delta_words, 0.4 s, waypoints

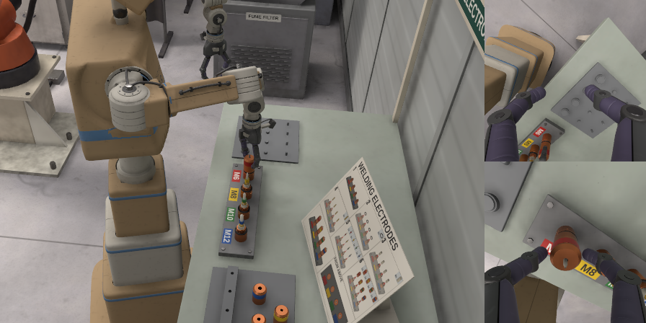R 65 1147 1313, 0 100 0, 43 0 -90, 44, tips 0 -31 146, 0 30 147. L -61 1024 1624, 0 100 0, 79 0 61, 49, tips 0 33 146, 0 -33 147. Base. Camera 1245, 2 66 75, 100 -4 0

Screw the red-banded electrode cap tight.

R left 1 ccw 51 close 9t500504500i500495500 L right 0 tipaway 0 open 1t500500500i500500500 B500500500
